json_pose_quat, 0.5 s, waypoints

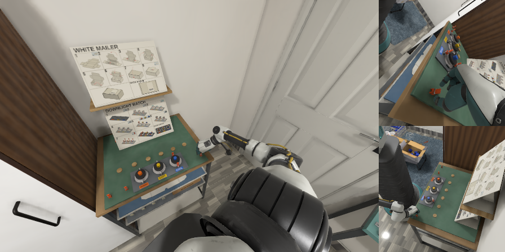R 371 -467 48, 34 -6 -94, 32 94 6, 14, tips 15 26 124, 15 67 125, 7 44 74, -10 40 66, -22 39 59. Base. Head -43 42. Camera 52 -63 753, 54 -50 -67, -68 -73 0
{"arm": {"position": [0.371, -0.467, 0.048], "rotation": [0.175, 0.167, 0.970, -0.001], "gripper": 0.014, "thumb": [0.015, 0.026, 0.124], "index": [0.015, 0.067, 0.125], "middle": [0.007, 0.044, 0.074], "ring": [-0.010, 0.040, 0.066], "little": [-0.022, 0.039, 0.059]}, "base": [0.000, 0.000, 0.000], "head": [-0.749, 0.732]}

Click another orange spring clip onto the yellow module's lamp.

{"arm": {"position": [0.372, -0.468, 0.029], "rotation": [0.176, 0.170, 0.970, -0.005], "gripper": 0.015, "index": [0.015, 0.068, 0.125], "little": [-0.021, 0.039, 0.059]}}
